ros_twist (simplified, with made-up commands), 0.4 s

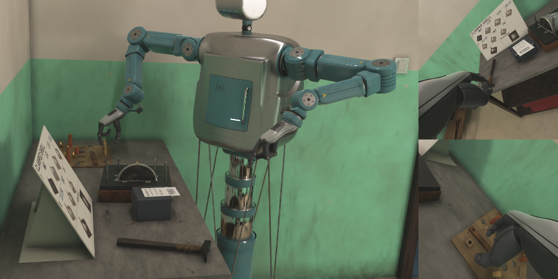R 307 -455 935, 0 0 -100, 90 -44 0, 28, tips 15 17 125, 15 77 126, 6 43 74. L 379 359 1052, 0 0 -100, -95 30 0, 0, tips 33 -78 95, 29 -110 121, 5 -40 64. Base. Camera 1724 1169 1535, -76 -59 -26, -63 78 6

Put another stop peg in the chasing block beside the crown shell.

right_twist: {linear: {x: -0.029, y: -0.082, z: -0.066}, angular: {x: 0.01, y: 0.00, z: -0.13}}
right_gripper: {position: 0.015}
right_thumb: {thumb_x: 0.000, thumb_y: 0.015, thumb_z: 0.000}
right_index: {index_x: 0.000, index_y: -0.014, index_z: 0.000}
right_middle: {middle_x: 0.000, middle_y: 0.000, middle_z: 0.000}
left_twist: {linear: {x: 0.000, y: 0.000, z: 0.000}, angular: {x: 0.00, y: 0.00, z: 0.00}}
left_gripper: {position: 0.000}
left_thumb: {thumb_x: 0.000, thumb_y: 0.000, thumb_z: 0.000}
left_index: {index_x: 0.000, index_y: 0.000, index_z: 0.000}
left_middle: {middle_x: 0.000, middle_y: 0.000, middle_z: 0.000}
cmd_vel: {linear: {x: 0.000, y: 0.000}, angular: {z: 0.000}}
